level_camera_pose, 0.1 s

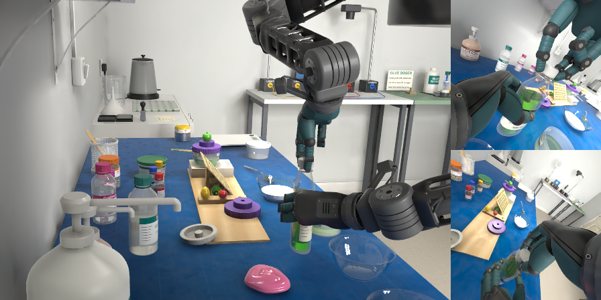R 169 248 885, 0 100 0, 6 0 100, 23, tips 14 24 124, 24 62 125, 6 61 125, -10 43 55. L 168 343 880, -9 46 88, 99 10 5, 33, tips 16 -23 124, 21 -71 125, 4 -71 125, -12 -69 121. Base. Camera 433, 1 25 97, 100 -3 0
R542562471500600500506500600023t500500500i500500500m500500500r500500500 L542586470491546588599510505033t500500500i500500500m500500500r500500500 B500500500

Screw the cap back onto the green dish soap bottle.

R542562471500600500506500600008t501517496i499492498m500492497 L542586470491546588599510505018t500466488i500518495m501514495r500503499
